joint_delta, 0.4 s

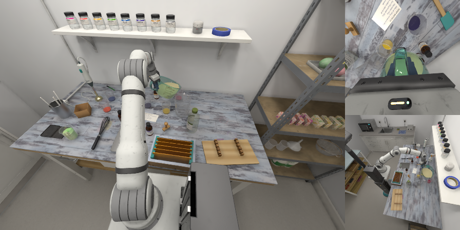R joints 81 50 61 -9 64 -119, 135 -708 209, -13 -12 -98, 65 -76 0, 23. Torso joints 605. Base. Head -84 47. Camera -68 68 757, 7 -68 -73, -99 -11 0

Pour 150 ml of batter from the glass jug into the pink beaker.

R503497494503507493477 B500500500
